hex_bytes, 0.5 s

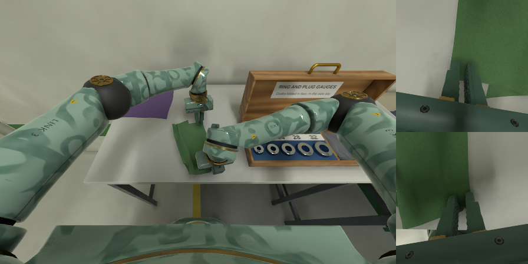R 48 466 181, -3 99 13, 98 0 22, 12. L 7 465 386, 4 98 -21, -98 0 -21, 8. Base. Head 0 54. Camera 481, 0 81 58, 100 0 0

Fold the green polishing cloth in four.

8177EE7947F67DF7E2ABC81581E7A67E38167FBACC800800800800800
